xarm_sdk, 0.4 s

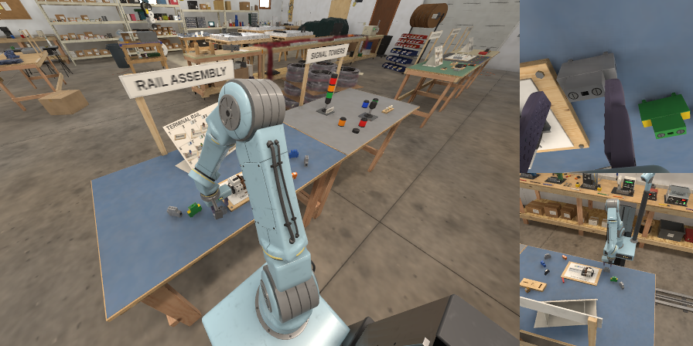R 443 14 942, -1 1 -100, -3 100 1, 48. Base. Camera 5 133 1522, 58 -46 -67, -62 -78 0
arm.set_servo_cartesian([443.2, 14.2, 941.8, 179.6, -0.3, -178.0])
arm.set_gripper_position(568)
base.move(0.0, 0.0, 0.0)

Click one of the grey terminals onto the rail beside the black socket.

arm.set_servo_cartesian([454.0, 12.1, 928.6, 179.7, -0.3, -178.0])
